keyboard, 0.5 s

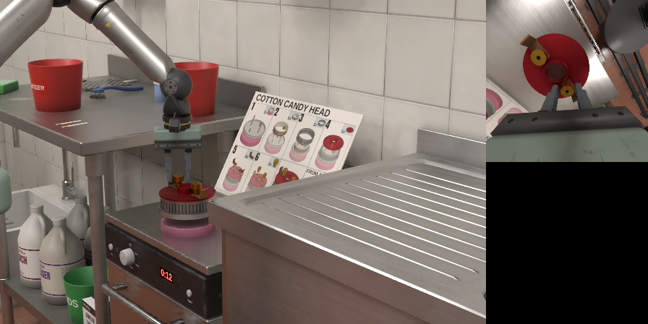R -158 538 1882, 0 100 0, -100 0 -10, 33. Base. Camera 661, 0 26 97, 100 1 0

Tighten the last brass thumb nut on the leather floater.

> q64
